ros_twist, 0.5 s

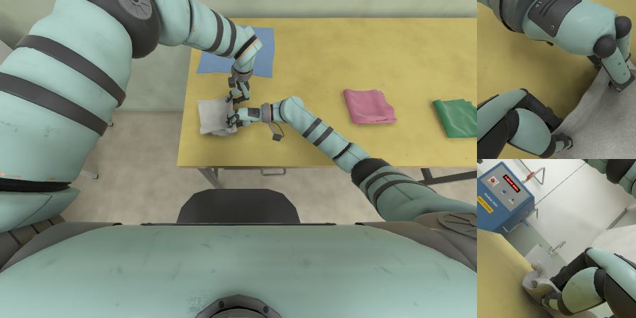R 423 27 826, 0 67 -75, 1 75 67, 0, tips 13 29 105, 18 40 105, 4 42 106. L 521 28 827, 0 67 -74, 1 74 67, 0, tips 12 -28 105, 18 -40 105, 3 -41 106. Base. Head 0 63. Camera 126 -1 1324, 32 0 -95, 0 -100 0

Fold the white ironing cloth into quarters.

right_twist: {linear: {x: -0.002, y: -0.025, z: 0.002}, angular: {x: 0.00, y: -0.02, z: 0.02}}
right_gripper: {position: 0.000}
right_thumb: {thumb_x: 0.000, thumb_y: 0.000, thumb_z: 0.000}
right_index: {index_x: 0.000, index_y: 0.000, index_z: 0.000}
right_middle: {middle_x: 0.000, middle_y: 0.000, middle_z: 0.000}
left_twist: {linear: {x: -0.001, y: -0.028, z: 0.001}, angular: {x: 0.00, y: -0.01, z: 0.00}}
left_gripper: {position: 0.000}
left_thumb: {thumb_x: 0.000, thumb_y: 0.000, thumb_z: 0.000}
left_index: {index_x: 0.000, index_y: 0.000, index_z: 0.000}
left_middle: {middle_x: 0.000, middle_y: 0.000, middle_z: 0.000}
cmd_vel: {linear: {x: 0.000, y: 0.000}, angular: {z: 0.000}}
head: {pan: 0.00, tilt: 0.00}
